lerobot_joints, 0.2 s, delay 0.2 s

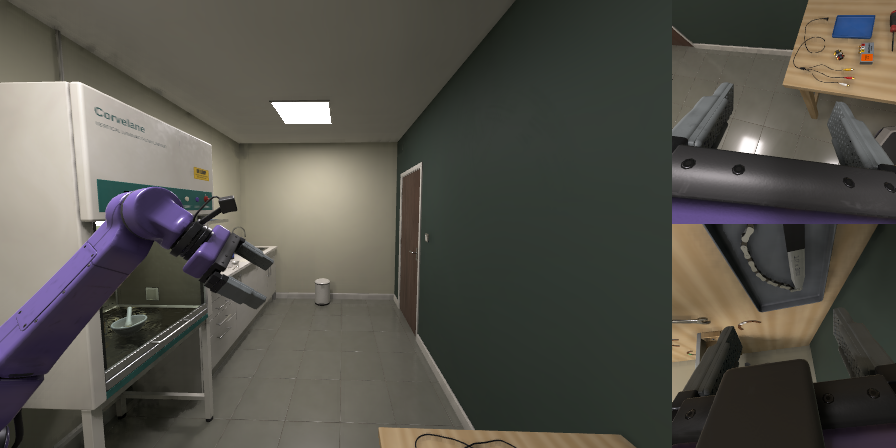R joints 135 26 -35 81 -10 -72 -38, 348 -661 133, -49 -34 -81, 56 -83 1, 94. L joints 151 76 85 92 84 110 -72, 442 365 564, 64 -46 -61, -75 -52 -40, 94. Torso joints 770. Base. Camera 131 43 703, 89 46 -7, 46 -89 0
{"right_j1.pos": 134.8, "right_j2.pos": 25.8, "right_j3.pos": -35.0, "right_j4.pos": 81.3, "right_j5.pos": -10.3, "right_j6.pos": -72.1, "right_j7.pos": -38.5, "right_grip.pos": 100, "left_j1.pos": 150.9, "left_j2.pos": 76.0, "left_j3.pos": 84.6, "left_j4.pos": 91.6, "left_j5.pos": 84.2, "left_j6.pos": 110.3, "left_j7.pos": -71.9, "left_grip.pos": 100, "t1.pos": 770.2, "forward.pos": 0.0, "left.pos": 0.0, "turn_left.pos": 0.0}

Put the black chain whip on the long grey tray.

{"right_j1.pos": 136.9, "right_j2.pos": 24.1, "right_j3.pos": -34.8, "right_j4.pos": 82.7, "right_j5.pos": -9.6, "right_j6.pos": -74.3, "right_j7.pos": -37.2, "right_grip.pos": 100, "left_j1.pos": 150.9, "left_j2.pos": 76.1, "left_j3.pos": 84.6, "left_j4.pos": 91.7, "left_j5.pos": 84.2, "left_j6.pos": 110.3, "left_j7.pos": -71.9, "left_grip.pos": 100, "t1.pos": 770.4, "forward.pos": 0.1, "left.pos": 0.0, "turn_left.pos": 0.0}
